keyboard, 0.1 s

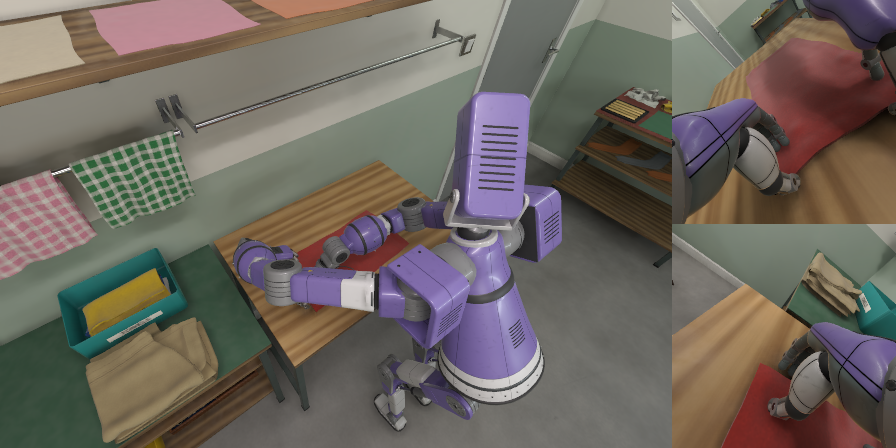R -57 1036 551, 1 100 0, -81 1 -58, 41, tips 15 19 124, 21 75 125, 4 75 125, -13 76 122. L -162 1036 679, 5 100 4, -81 7 -58, 41, tips 15 -19 124, 21 -75 125, 4 -75 125, -13 -75 122. Base. Camera 1052, 2 75 66, 100 -2 0

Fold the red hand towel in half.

R> f1 x1 L> f1 x1
